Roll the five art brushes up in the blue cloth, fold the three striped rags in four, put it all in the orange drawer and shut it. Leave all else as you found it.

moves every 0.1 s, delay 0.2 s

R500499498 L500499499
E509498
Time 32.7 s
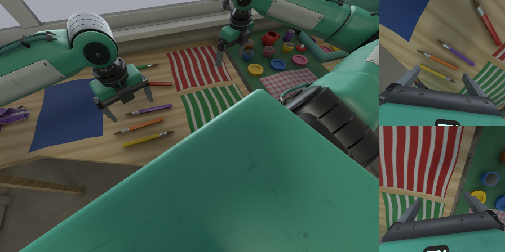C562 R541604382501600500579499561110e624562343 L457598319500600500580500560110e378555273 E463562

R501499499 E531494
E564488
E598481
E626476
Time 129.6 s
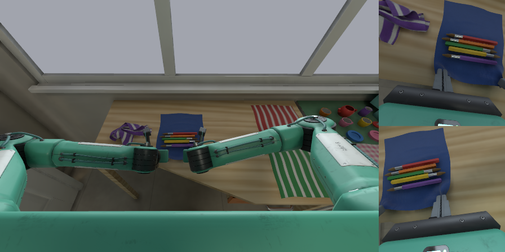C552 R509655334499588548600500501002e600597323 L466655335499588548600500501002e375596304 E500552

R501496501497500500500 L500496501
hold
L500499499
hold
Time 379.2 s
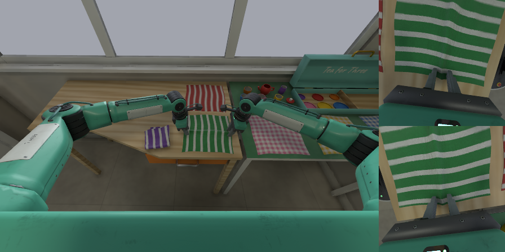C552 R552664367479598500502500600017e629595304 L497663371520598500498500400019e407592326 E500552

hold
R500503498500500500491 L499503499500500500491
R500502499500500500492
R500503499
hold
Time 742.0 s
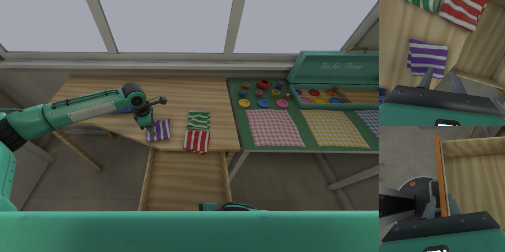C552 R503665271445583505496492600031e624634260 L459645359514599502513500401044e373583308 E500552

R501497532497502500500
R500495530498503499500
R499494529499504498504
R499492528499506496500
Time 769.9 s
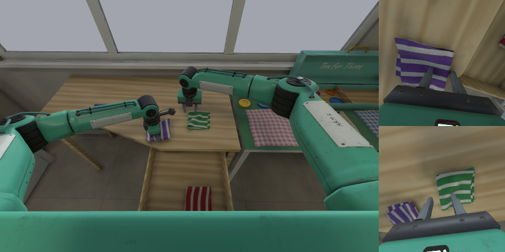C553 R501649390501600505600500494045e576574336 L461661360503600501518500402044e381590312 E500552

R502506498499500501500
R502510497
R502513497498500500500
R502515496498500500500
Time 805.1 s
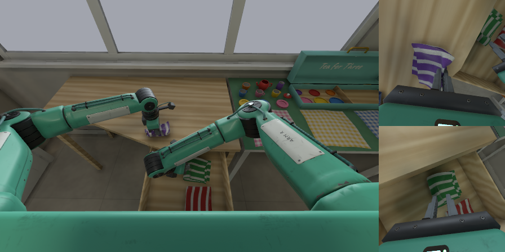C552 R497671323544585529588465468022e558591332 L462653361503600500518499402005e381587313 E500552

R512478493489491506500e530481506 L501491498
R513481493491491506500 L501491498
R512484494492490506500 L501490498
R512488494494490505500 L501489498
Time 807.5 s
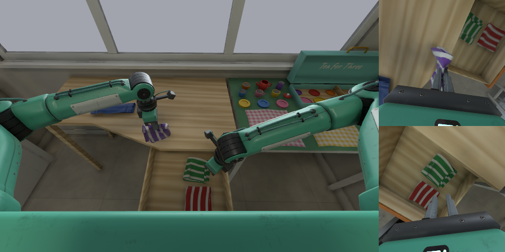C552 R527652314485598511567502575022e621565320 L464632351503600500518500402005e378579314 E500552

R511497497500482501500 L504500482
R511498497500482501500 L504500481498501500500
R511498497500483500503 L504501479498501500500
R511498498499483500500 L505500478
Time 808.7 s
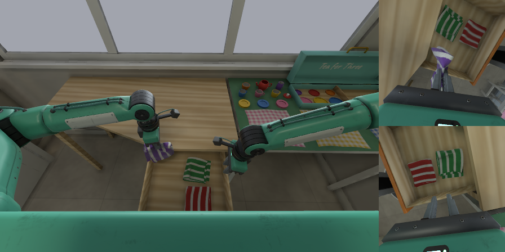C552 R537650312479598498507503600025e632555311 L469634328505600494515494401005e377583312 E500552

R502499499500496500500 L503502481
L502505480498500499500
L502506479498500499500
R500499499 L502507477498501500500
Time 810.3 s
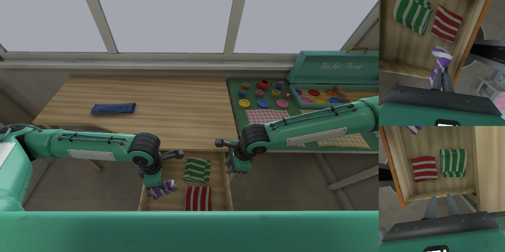C552 R539650312479598496499504600025e634556310 L474647295505599484511484402005e379596308 E500552

L500505489
L500504493
L500502496
L500500498
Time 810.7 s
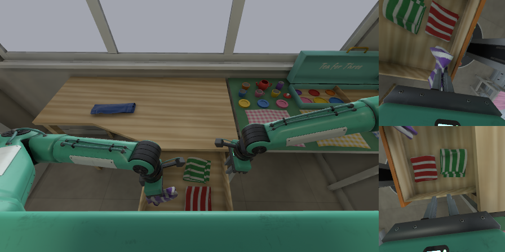C552 R539650312479598496499504600025e634556310 L474650290505598483511483402005e379599307 E500552

hold
hold
hold
hold
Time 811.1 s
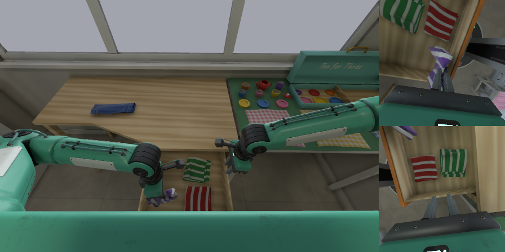C552 R539650312479598496499504600025e634556310 L474651289505598483511483402005e379599306 E500552

R499499499
hold
hold
hold
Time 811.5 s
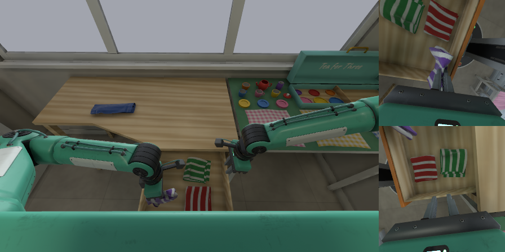C552 R539650312479598496499504600025e634556310 L474651290505598483511483402005e379599306 E500552

L500502497499501499500
L500504495498501499500
L500506493498501500500
L500507492497502500500
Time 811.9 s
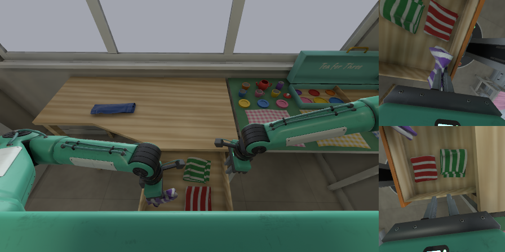C552 R539650312479598496499504600025e634556310 L474651289506598482510481402005e379599306 E500552

L499508491497502500500
L499509491496502499500
L499509491496501499500e499501498
L500509491496501500500e500503499
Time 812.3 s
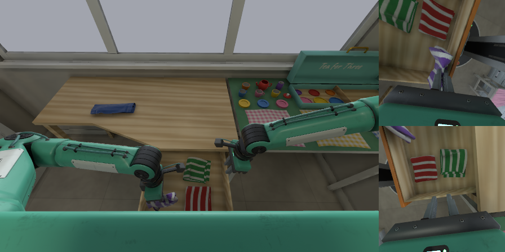C552 R539650312479598496499504600025e634556310 L474655286506597477508477403005e379601304 E500552

L500508490496500500500e500504498
L500507489496500500500e500505496
L500506489496500499500
L500506488496500499500
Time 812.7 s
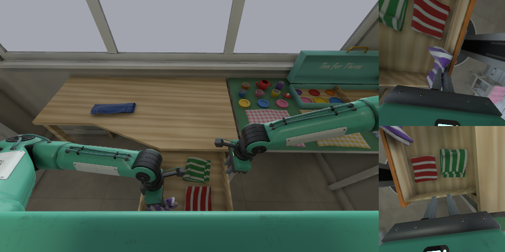C552 R539649312479598496499504600025e634556310 L474658282506596472507472404005e379602303 E500552

R499500499 L500507489496500500500
L500507490495500500500
L500507492495500500500
L499507494496500500500
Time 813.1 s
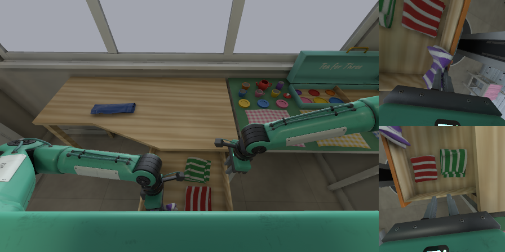C552 R538650312479598496499504600025e634556310 L474661278506594467507467406005e379605302 E500552

L500507497497500499500
L500508501497500499500
L500508504
L500508505498500500500
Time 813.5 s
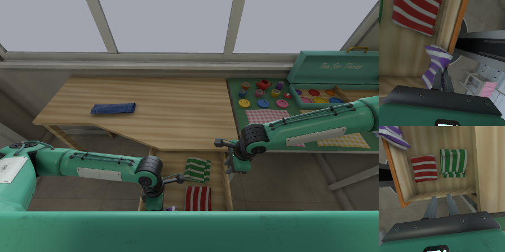C552 R538650312479598496499504600025e634556310 L474665276507592462507461408005e378606300 E500552

L500508506498500500500
L500508507498500500500
L500508508498500500500
L500507508497500500500
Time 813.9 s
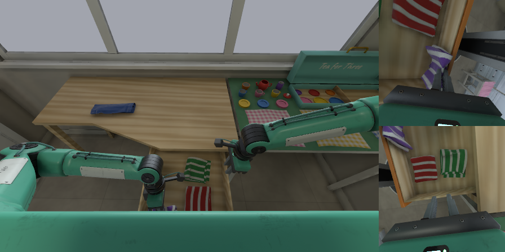C552 R538650312479598496499504600025e634556310 L474668279507591459507458409005e378607300 E500552

L500507510
L500507511498500500500
L500506511498500500500
L500506511498500500500
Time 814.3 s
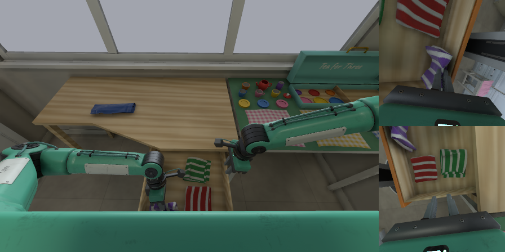C552 R538650312479598496499504600025e634556310 L474672284507589455507455411005e379607301 E500552

L500506512498500500500
L500507512498500500500
L499506512498500499500
L499506511498500499500
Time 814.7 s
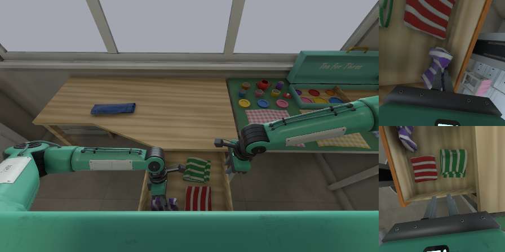C552 R538650312479598496499504600025e634556310 L474675289507588452506452413005e381607302 E500552

L500504509
L501503506
L500501503
hold
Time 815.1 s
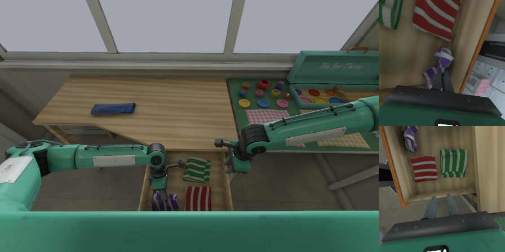C552 R538650312479598496499504600025e634556310 L474677293508587451506450414005e382608302 E500552

hold
hold
L500498501
L500496504499500500500
L500494506
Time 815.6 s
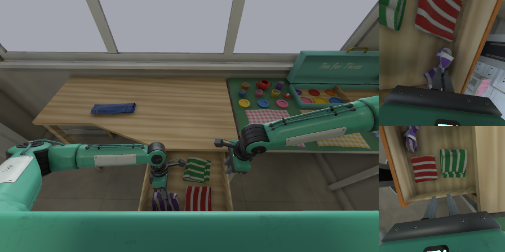C552 R538650312479598496499504600025e634556310 L474677293508587451506450413005e381608302 E500552

L500494507
L500495508
L500496509
L499497510
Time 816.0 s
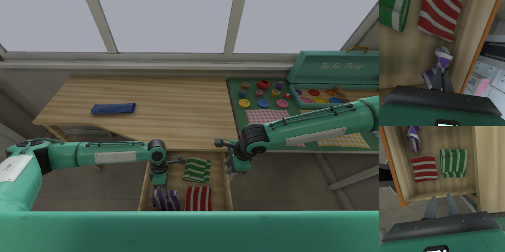C552 R538650312479598496499504600025e634556310 L474675296508586450506449414005e382607303 E500552

L499497510501500501500
L500498511
L500499512501500500500
L500499511501500500500
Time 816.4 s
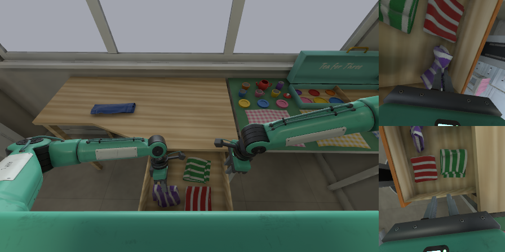C552 R538650312479598496499504600025e634556310 L474674301507587451506450414005e383605305 E500552

L500499510502500500500
L500499510
L500499509501500500500
L500499506501500500500e502496505
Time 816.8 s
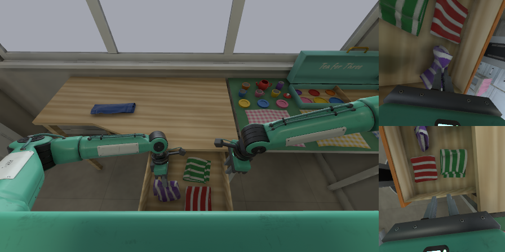C552 R538650312479598496499504600025e634556310 L474674306507588452506452413005e383605306 E500552

L500499504
hold
R500499499
hold
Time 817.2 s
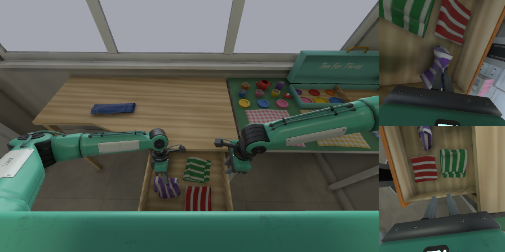C552 R538649312479598496499504600025e634556310 L474673308507588453506453412005e384603307 E500552

hold
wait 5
L500499502502500500500
L500499505504500500500
L500499508507500500500
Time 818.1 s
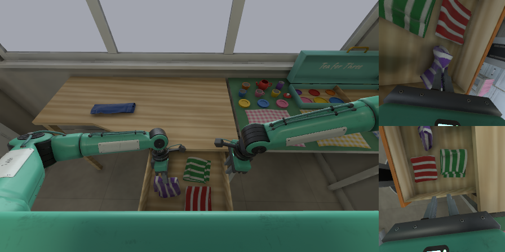C552 R539649312479598496499504600025e634556310 L474673309507588454506453412005e384603307 E500552

L500499510509500501500
L500498512509500501500
L500498513510500500500
L500499512510500500500
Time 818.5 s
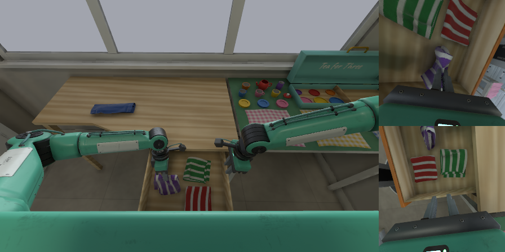C552 R539649312479598496499504600025e634556310 L474673313506593464507464407005e384602308 E500552

L499499510510500501500
L500499509510500501500
L500499509510500501500
L500499509511500500500
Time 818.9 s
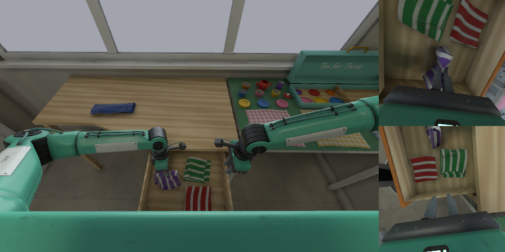C552 R539649312479598496499504600025e634556310 L474673318505597478507477403005e383601308 E500552

L500499510512500500500
L500498509512500501500
L499498509512499501500
L500499508511500501500
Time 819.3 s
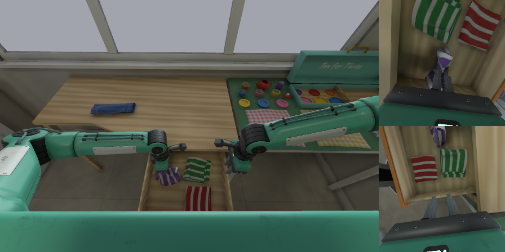C552 R539649312479598496499504600025e634556310 L474673322504600493507493400005e382600308 E500552

L500499508510500501500
L500499506509500501500
L499499505508500500500
L499499503506500500500
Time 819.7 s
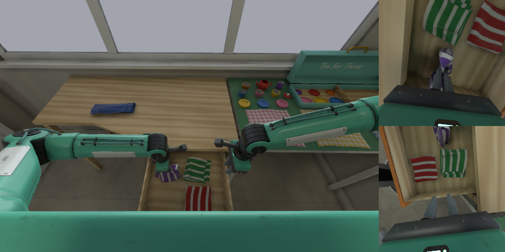C552 R538649312479598496499504600025e634556310 L474672325503600508507508401005e382600308 E500552

L500499502504500500500
hold
hold
hold
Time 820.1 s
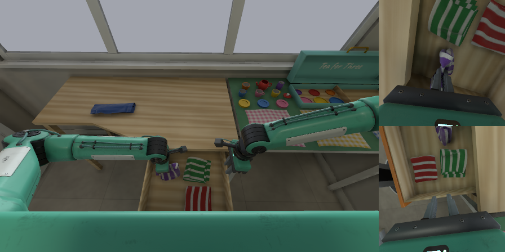C552 R538649312479598496499504600025e634556310 L474672327503599514507514401005e382601308 E500552

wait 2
L499497502501500500500
L499494505502500500500
L499492508503500500500
L499491508503500501500
L499490508503500501500e501492505
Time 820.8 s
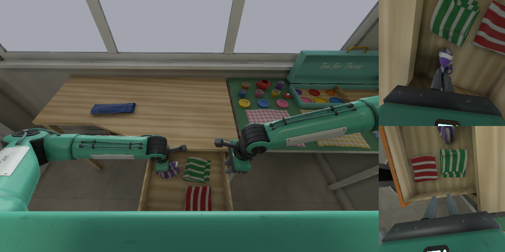C552 R538649312479598496499504600025e634556310 L474671329503599516507516402005e382600308 E500552

L500491508504500500500
L500493506504500500500
L499495503504500500500
L500497500504500500500
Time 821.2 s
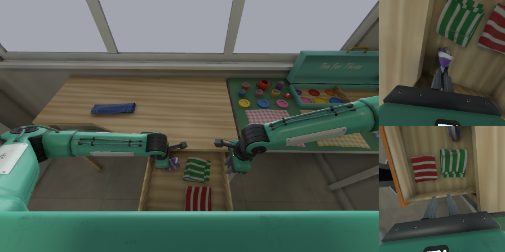C552 R538650312479598496499504600025e634556310 L473668332502598521507520402005e382598309 E500552

L500499496504500501500
L500501492504500501500
L499501489505500500500
L499502487505500500500
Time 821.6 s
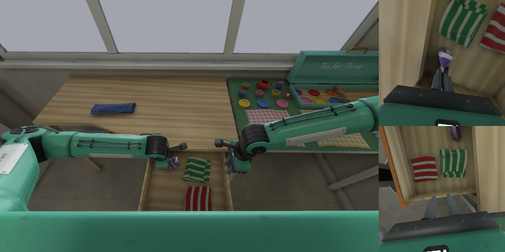C552 R538650312479598496499504600025e634556310 L474667331501597526507526404005e382599309 E500552

L500502486504500500500
L500501487504500500500
L500501488503500500500
L500501491503500500500
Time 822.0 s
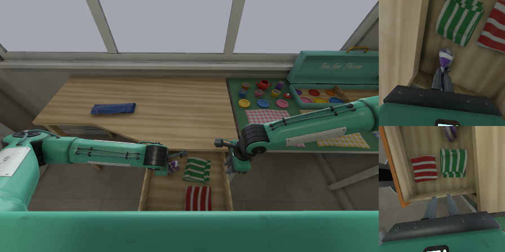C552 R538650312479598496499504600025e634556310 L473668326501595532507532405005e381601307 E500552

L500501494
hold
L500499498
L500499499
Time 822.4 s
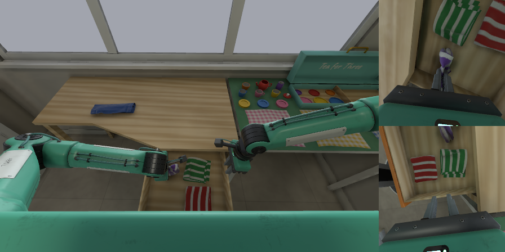C552 R538650312479598496499504600025e634556310 L473669323501594534507534406005e381603306 E500552

hold
hold
hold
hold
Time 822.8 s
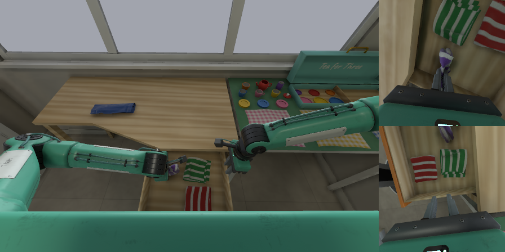C552 R538650312479598496499504600025e634556310 L473669323501594534507534406005e381603306 E500552

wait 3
L500500497501500500500
L500501494502500501500
L500502490503499501500
L500502488504499500500
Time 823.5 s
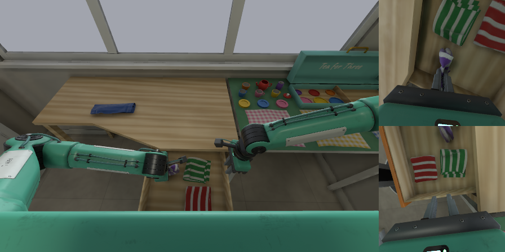C552 R538650312479598496499504600025e634556310 L474669322501594535507535407005e382603306 E500552

L499503487504500500500e501505498
L499503487504500500500
L500504487503500500500
L500504488503500500500
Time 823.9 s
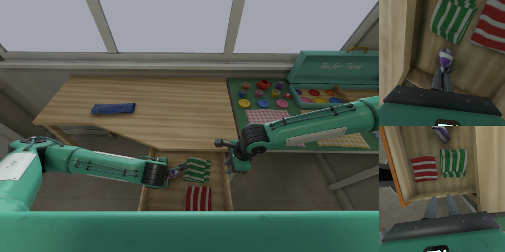C552 R539650312479598496499504600025e634556310 L473670318500592540507540409005e382606304 E500552

L500504488
L500505488502500500500
L500506488502500500500
L500507488503500500500
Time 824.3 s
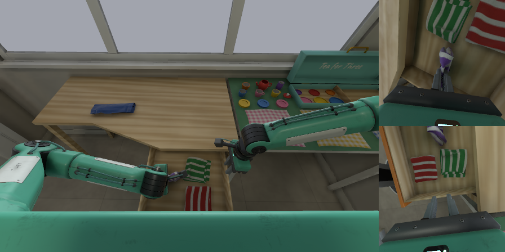C552 R538649312479598496499504600025e634556310 L473673312500590543507543410005e383609302 E500552

L500507488
L500507489502500500500
L500506491
L500506491501500501500
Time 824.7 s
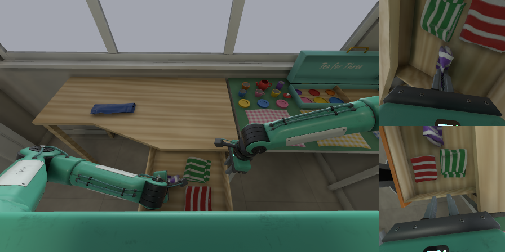C552 R538649312479598496499504600025e634556310 L474676308500589546507546411005e384613300 E500552

L500504493
L500502496501500500500
L499501498
hold
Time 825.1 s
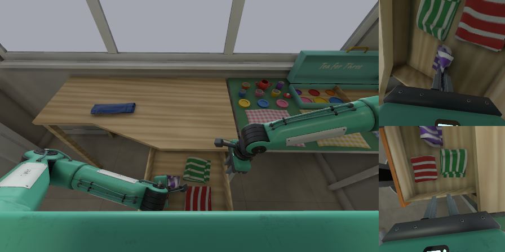C552 R538649312479598496499504600025e634556310 L474678306500588547507546412005e385615299 E500552

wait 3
L500500498
L500502496
L500503495499500500500
L500503495
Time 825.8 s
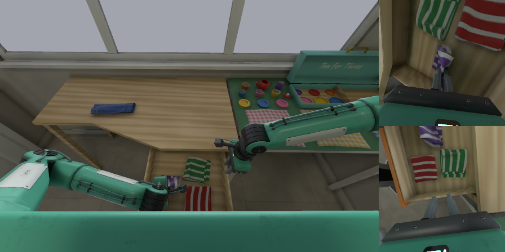C552 R538649312479598496499504600025e634556310 L474678305500588547507547412005e385615298 E500552

L500503495499500500500
L500504494499500500500e501500501
L500504494498500500500
L500504495
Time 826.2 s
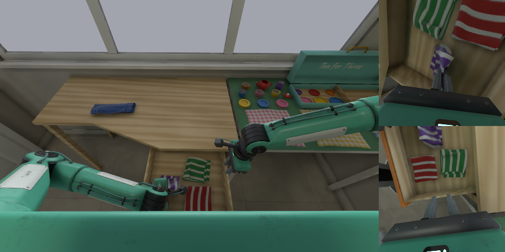C552 R538649312479598496499504600025e634556310 L474680303500589545507545411005e385616298 E500552

L500504495498500500500
L500504495
L499504496498500499500
L499505496498500499500
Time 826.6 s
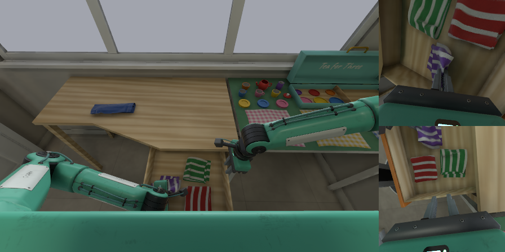C552 R538650312479598496499504600025e634556310 L474682301500590543507543410005e385616298 E500552

L499505496498500500500
L500505496497500500500
L500505496497500500500
L500506497497500500500
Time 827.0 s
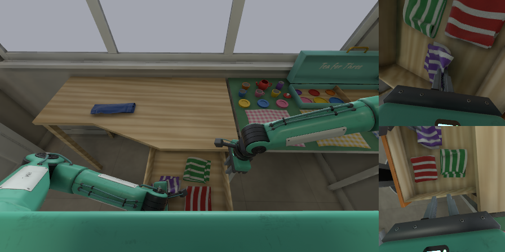C552 R539650312479598496499504600025e634556310 L474684300500592540507540409005e385617297 E500552

L500506497497500500500
L500505497496500499500
L500505497496500499500
L499505497497500500500
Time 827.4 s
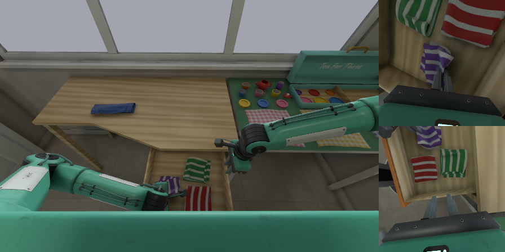C552 R538650312479598496499504600025e634556310 L474687299501593536507535407005e384617297 E500552

L500504497498500500500
L500502498498500500500
hold
hold
